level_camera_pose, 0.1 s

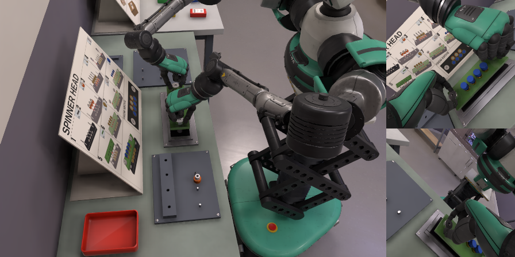R -46 732 859, 1 100 -2, 95 0 30, 9, tips 15 30 124, 16 64 125, 7 45 63, -10 42 56, -22 42 51. L -28 730 703, -1 100 0, 99 1 -11, 9, tips 15 -31 124, 16 -65 125, 7 -45 63, -10 -42 56, -22 -41 51. Base. Camera 808, 1 74 67, 100 -2 0
R488683465501600498595500530009t500500500i500500500m500500500r500500500l500500500 L493683426499600500599501489009t500500500i500500500m500500500r500500500l500500500 B500500500

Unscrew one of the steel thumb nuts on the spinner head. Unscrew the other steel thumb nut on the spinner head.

R488683465500600500569500572000t502522493i502480493 L493682426498600500593501537000t504478492i503521492
